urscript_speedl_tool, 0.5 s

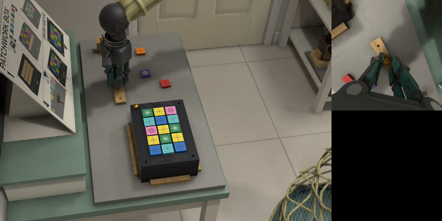R -115 1045 1093, 0 100 0, -82 0 58, 23. Camera 1916, 3 74 68, 100 -3 0

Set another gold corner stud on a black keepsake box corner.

speedl(in_tool([-0.001, -0.001, 0.039, 0.00, 0.00, -0.02]), a=5)
rq_move(203)
